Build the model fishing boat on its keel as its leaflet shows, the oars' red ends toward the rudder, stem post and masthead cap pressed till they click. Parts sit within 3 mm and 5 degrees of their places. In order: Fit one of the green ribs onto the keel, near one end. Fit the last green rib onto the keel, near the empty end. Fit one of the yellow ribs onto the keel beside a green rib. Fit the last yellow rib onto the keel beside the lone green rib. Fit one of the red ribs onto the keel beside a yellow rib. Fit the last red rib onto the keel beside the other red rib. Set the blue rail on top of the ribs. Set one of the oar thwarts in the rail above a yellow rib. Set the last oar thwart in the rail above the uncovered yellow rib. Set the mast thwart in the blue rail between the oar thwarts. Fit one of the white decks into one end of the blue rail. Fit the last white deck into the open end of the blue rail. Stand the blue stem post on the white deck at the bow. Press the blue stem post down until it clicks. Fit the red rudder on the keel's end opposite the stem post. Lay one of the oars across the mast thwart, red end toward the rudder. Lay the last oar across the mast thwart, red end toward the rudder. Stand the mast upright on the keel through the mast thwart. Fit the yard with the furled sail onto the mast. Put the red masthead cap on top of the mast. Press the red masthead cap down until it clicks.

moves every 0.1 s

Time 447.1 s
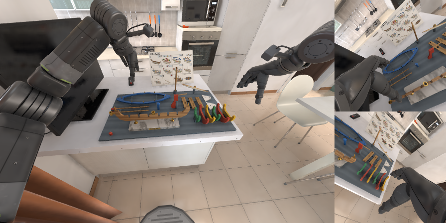C542 R581557349500600500493500600096t515488623i521606624m504606625r487607622l472604602e622510256 L462549378500600500507500400096t515512623i521394624m504394625r487393622l472396602e413540307 E496541

R499499499 L499499499
hold
Li501500500r500511501l500502501
Li502500500m501500500r500542494l502524507
Li502500500m502500500r502563467l506554496
Lr503550448l507560468
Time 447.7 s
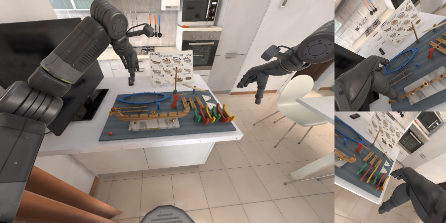C542 R581557349500600500493500600096t515488623i521606624m504606625r487607622l472604602e622510256 L462549378500600500507500400096t515512623i523395624m505394625r488439612l474425609e413540307 E496541

Ll505537455
Ll501510466
Ll500500486
Lr500499495l500499494
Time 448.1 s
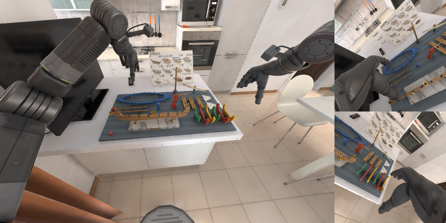C542 R581557349500600500493500600096t515488623i521606624m504606625r487607622l472604602e622510256 L462549378500600500507500400096t515512623i523394624m506394625r490461570l478462563e413540307 E496541

hold
Ri501500500r500489501l500498501 Lr500500498
Ri502500500m501500500r500458494l502476507 Lr500500499
Ri502500500m502500500r502437467l506446496
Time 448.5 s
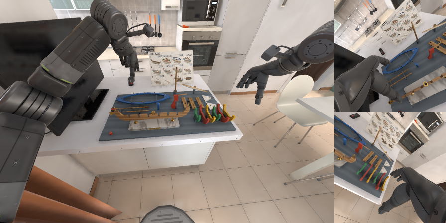C542 R581557349500600500493500600096t515488623i522605624m504606625r487589622l472597606e622510256 L462549378500600500507500400096t515512623i523394624m506394625r490460567l479461560e413540307 E496541

Rm502500500r503451448l507440468
Rl505463455
Rl501490466
Rl500500486
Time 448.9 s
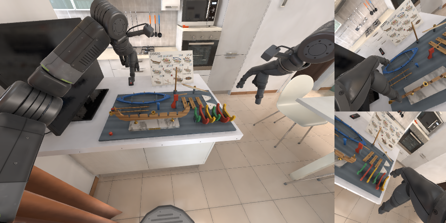C542 R581557349500600500493500600096t515488623i523606624m506606625r490540571l479538566e622510256 L462549378500600500507500400096t515512623i523394624m506394625r490460566l479461560e413540307 E496541

Rr500500495l500501494
R499495498 L499496498e503502501
R499488498e498486498 L499488498e507502503
R499479498e496476497 L499479498e511497503
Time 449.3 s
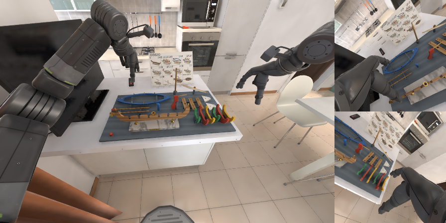C542 R581557349500600500493500600096t515488623i523606624m506606625r490540566l479539560e622509256 L462549378500600500507500400096t515512623i523394624m506394625r490460566l479461560e414542308 E496541

R499474498e495472497 L499475498e514493503
R498471499e496472498 L499473498e514489503
R499475499e497475499 L499477499e512489503
R499479500e499477500 L499480500e511491502
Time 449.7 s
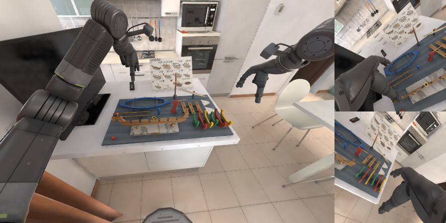C541 R581555351500600500493500600096t515488623i523606624m506606625r490540566l479539560e620506257 L462547379500600500507500400096t515512623i523394624m506394625r490460566l479461560e419546311 E496541

R499485499e500478501 L499484500e510494502
R499491499e500485501 L499491499e509500502
Le505503501
hold
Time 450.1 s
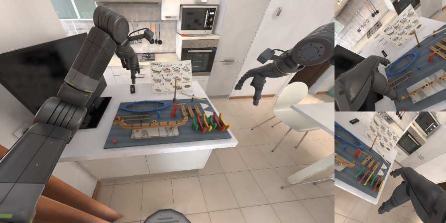C541 R581557351500600500493500600096t515488623i523606624m506606625r490540566l479539560e620507257 L462550380500600500507500400096t515512623i523394624m506394625r490460566l479461560e422552312 E496541

hold
hold
hold
B502498501
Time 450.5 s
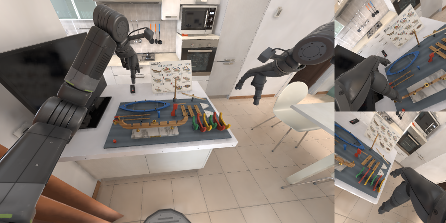C541 R581557351500600500493500600096t515488623i523606624m506606625r490540566l479539560e620506257 L462549380500600500507500400096t515512623i523394624m506394625r490460566l479461560e422552312 E496541

B508493506
B519486513
B529478520
B538471525
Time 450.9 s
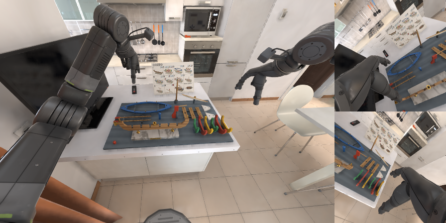C540 R582556352500600501493499600096t515488623i523606624m506606625r490540566l479539560e621507260 L462548381500600501507501400096t515512623i523394624m506394625r490460566l479461560e424552314 E496541

B545466530
B552462533
B553461535
B553462535
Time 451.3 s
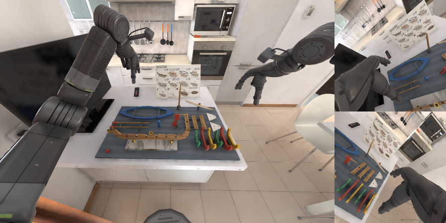C541 R581557351500600500493500600096t515488623i523606624m506606625r490540566l479539560e620506257 L462549380500600500507500400096t515512623i523394624m506394625r490460566l479461560e422552312 E496541

B550464533
B546466530
B538471525
B529478520
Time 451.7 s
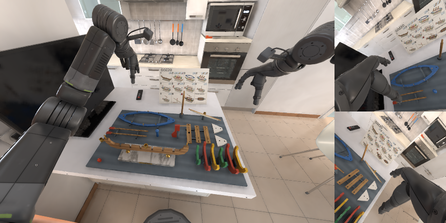C541 R581557351500600499493501600096t515488623i523606624m506606625r490540566l479539560e619506256 L461549380500600500507500400096t515512623i523394624m506394625r490460566l479461560e421552310 E496541

B519485513
B509493506
hold
hold
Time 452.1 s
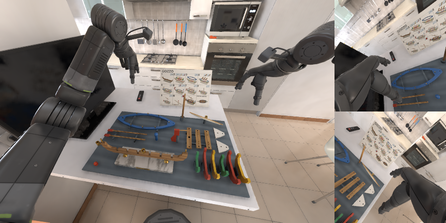C541 R580557350500600500493500600096t515488623i523606624m506606625r490540566l479539560e619506255 L461549379500600500507500400096t515512623i523394624m506394625r490460566l479461560e421552310 E496541

hold
hold
hold
hold
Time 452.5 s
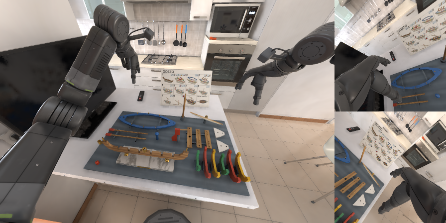C541 R581557351500600500493500600096t515488623i523606624m506606625r490540566l479539560e620506257 L462549380500600500507500400096t515512623i523394624m506394625r490460566l479461560e423551312 E496541

hold
hold
hold
hold
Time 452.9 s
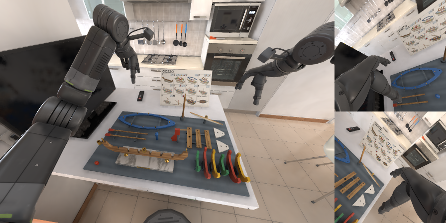C541 R581557351500600500493500600096t515488623i523606624m506606625r490540566l479539560e620506257 L462549380500600500507500400096t515512623i523394624m506394625r490460566l479461560e422552312 E496541

E505504
E518516
E530527
E530527
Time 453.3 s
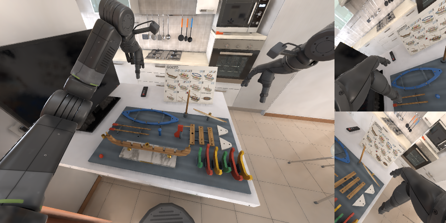C543 R588556347500600500499500600096t515488623i523606624m506606625r490540566l479539560e621506251 L470548383500600500501500400096t515512623i523394624m506394625r490460566l479461560e427551316 E499543

hold
hold
hold
hold
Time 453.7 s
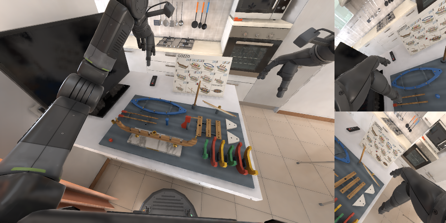C547 R595555342500600500506500600096t515488623i523606624m506606625r490540566l479539560e622504244 L480547385500600500494500400096t515512623i523394624m506394625r490460566l479461560e433550322 E503547

hold
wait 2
L497499499
L492502500499503500500
L483508502497506500500
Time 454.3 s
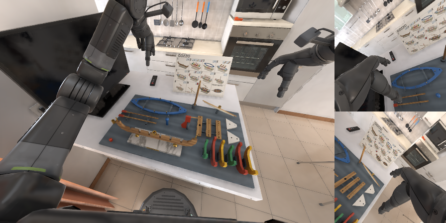C547 R595555342500600500506500600096t515488623i523606624m506606625r490540566l479539560e622504244 L479548385499600499492499400096t515512623i523394624m506394625r490460566l479461560e432550322 E503547

L473514504495510500500e488512498
L463519506494514500500e484517496
L454524506495518500500e478520494
L447526505496520499500e474521492
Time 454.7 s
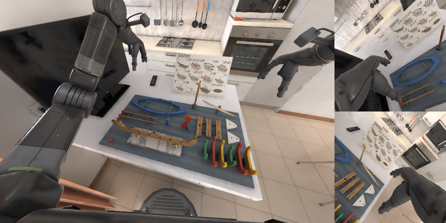C547 R595555342500600500506500600096t515488623i523606624m506606625r490540566l479539560e622505243 L463557388498600492471492405096t515512623i523394624m506394625r490460566l479461560e425556321 E503547

L443528504498521498500e471521490
L440528502500521498500e472522488
L441526500503520498500e471520486
L446523498504518498500e475517486
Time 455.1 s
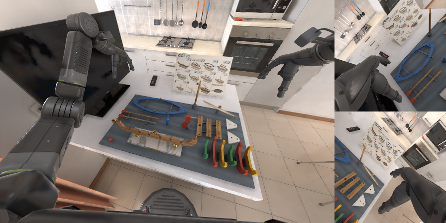C547 R596555342500600500506500600096t515488623i523606624m506606625r490540566l479539560e623505243 L440568389499600493445493417096t515512623i523394624m506394625r490460566l479461560e414565316 E503547

L452520497505515498500e478514487
L461514497505512498500e484511489
L472510497504508499500
L485505498503504500500
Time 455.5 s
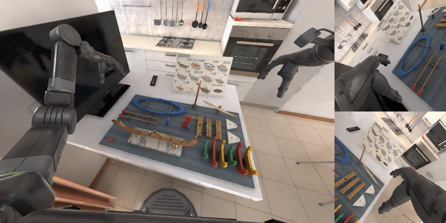C547 R596555342500600500506500600096t515488623i523606624m506606625r490540566l479539560e623505243 L426574389500600499433500426096t515512623i523394624m506394625r490460566l479461560e407570311 E503547

hold
hold
L500499499
hold
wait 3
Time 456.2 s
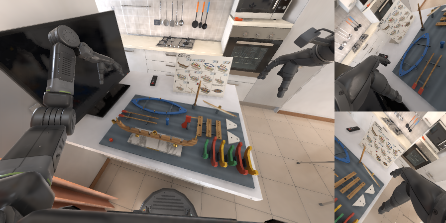C547 R596555342500600500506500600096t515488623i523606624m506606625r490540566l479539560e623505244 L425574389500600500433500426096t515512623i523394624m506394625r490460566l479461560e406570311 E503547

L499498498
hold
hold
L500498498
hold
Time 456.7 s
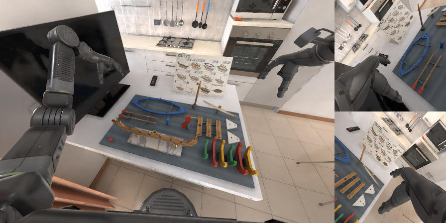C547 R596555342500600500506500600096t515488623i523606624m506606625r490540566l479539560e623505244 L425574389500600500433500426096t515512623i523394624m506394625r490460566l479461560e406570311 E503547

hold
R499499499
R496499499501500503500
R490499499501500507500
R484499499502501512500e503505499
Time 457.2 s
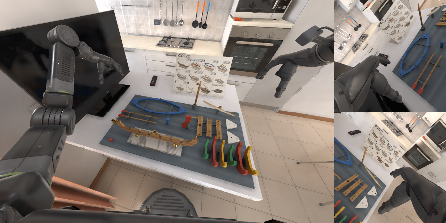C547 R593555342493600501506500600096t515488623i523606624m506606625r490540566l479539560e623506243 L425574389500600500433500426096t515512623i523394624m506394625r490460566l479461560e406570311 E503547

R479499500502501516500e503505498
R473497500503502521500e505508498
R468493500503503526500e507512497
R465488500504504531500e508514496
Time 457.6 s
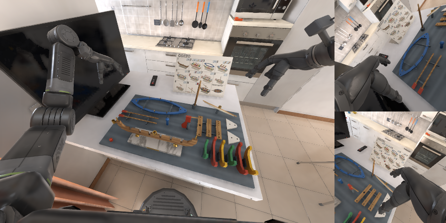C547 R580553343463593506510498599096t515488623i523606624m506606625r490540566l479539560e625508242 L425574389500600500433500426096t515512623i523394624m506394625r490460566l479461560e406570311 E503547

R464483500503505535500e509517496
R464476500503506539500e510519496
R467469500502508543500e510521496
R473462501500510547500e511523495
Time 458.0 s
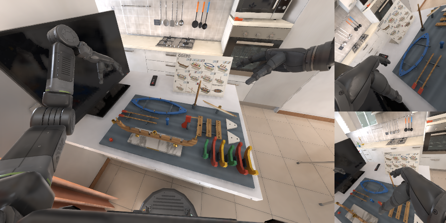C547 R565542344421559515520502598096t515488623i523606624m506606625r490540566l479539560e629515241 L425574389500600500433500426096t515512623i523394624m506394625r490460566l479461560e406570311 E503547

R482457502498511551500e511526495
R493455503497512554500e510528495
R506456505495514555500e509529494
R518459506491515558500e509531494
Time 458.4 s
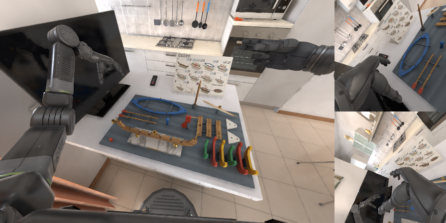C547 R563521347405490531527527592096t515488623i523606624m506606625r490540566l479539560e633526238 L425574389500600500433500426096t515512623i523394624m506394625r490460566l479461560e406570311 E503547

R530467507488516560500
R541480508486516560500
R548495508483517560500e506536494
R551511507480517559500e504535495
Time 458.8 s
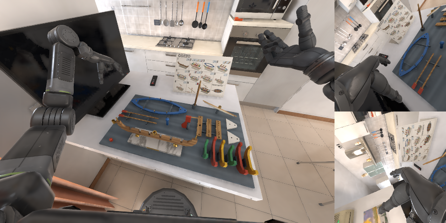C547 R582513352451434558509562578096t515488623i523606624m506606625r490540566l479539560e635539236 L425574389500600500433500426096t515512623i523394624m506394625r490460566l479461560e406570311 E503547

R549528505477516558500
R545542501476515557500 L499499499
R536554497474514556500
R526564492472514554500
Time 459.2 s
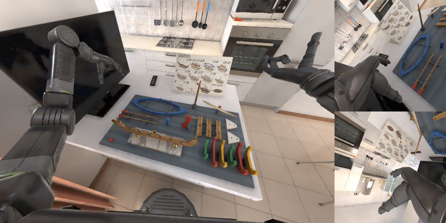C547 R602533353518448583464575555096t515488623i523606624m506606625r490540566l479539560e636552234 L425574389500600500433500426096t515512623i523394624m506394625r490460566l479461560e406570311 E503547

R515568486470513552500
R504568481470512549500e497528498
R494565476470511546500
R485560471470510543500
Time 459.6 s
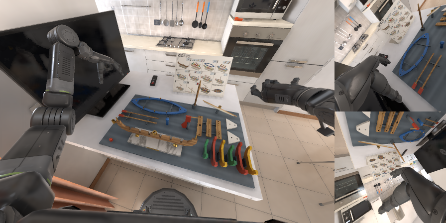C547 R604563345549509587425556536096t515488623i523606624m506606625r490540566l479539560e635564233 L425574389500600500433500426096t515512623i523394624m506394625r490460566l479461560e406570311 E503547

R479553467470508540500
R474546465471507536500e495520499
R472537465473507531500e495518501
R471529464474506528500e495515501
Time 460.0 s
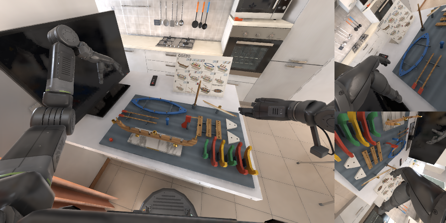C547 R593583331539563567408526529096t515488623i523606624m506606625r490540566l479539560e633572232 L425574389500600500433500426096t515512623i523394624m506394625r490460566l479461560e406570311 E503547

R473522465476504525500e495514499
R475516467478503521500e496511499
R478512470480502517500e497509500
R481507474483501514500e497507501
